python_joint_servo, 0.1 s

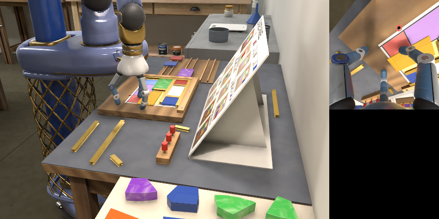R joints 48 32 -2 125 -3 24 -70, 292 -283 32, -4 -1 -100, 91 41 -4, 77, tips 0 -48 147, 40 23 147, -39 22 147. Torso joints 585. Base. Camera 622 -1103 435, -24 86 -45, 97 26 -2
arm.servo_j([0.834, 0.562, -0.026, 2.177, -0.061, 0.422, -1.225])
arm.gripper.move(0.077)
arm.move_thumb(0.000, -0.048, 0.147)
arm.move_index(0.040, 0.023, 0.147)
arm.move_middle(-0.039, 0.022, 0.147)
torso.move(0.585)
base.move(0.000, 0.000, 0.000)

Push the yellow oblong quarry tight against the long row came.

arm.servo_j([0.804, 0.579, -0.026, 2.143, -0.056, 0.440, -1.197])
arm.gripper.move(0.078)
arm.move_thumb(0.000, -0.047, 0.147)
arm.move_index(0.040, 0.024, 0.147)
arm.move_middle(-0.041, 0.024, 0.147)
